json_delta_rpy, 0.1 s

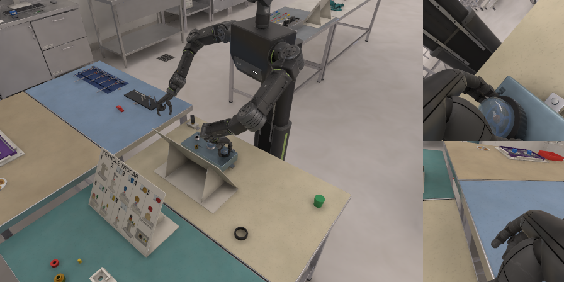R 440 -333 160, 22 41 -88, 88 -47 0, 32, tips 13 8 104, 13 70 105, 5 37 62, -8 34 55, -18 33 50. L 306 48 69, 0 0 -100, 100 4 0, 56, tips 22 -6 104, 21 -74 105, 4 -75 105, -9 -36 47, -18 -35 43. Base. Camera 1054 987 1154, -44 -62 -64, -81 59 -2

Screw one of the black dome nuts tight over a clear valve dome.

{"right": {"position": {"x": -0.1, "y": 0.5, "z": 0.2}}, "left": {"position": {"x": -0.4, "y": 1.0, "z": 0.7}, "rotation": {"roll": 0.1, "pitch": -0.2, "yaw": 10.9}, "grip": 0.88, "thumb": {"thumb_x": -3.8, "thumb_y": 1.6, "thumb_z": 0.0}, "middle": {"middle_x": 1.0, "middle_y": 0.2, "middle_z": 0.0}, "ring": {"ring_x": 0.0, "ring_y": 0.0, "ring_z": 2.0}, "little": {"little_x": 0.0, "little_y": 2.0, "little_z": 3.0}}}
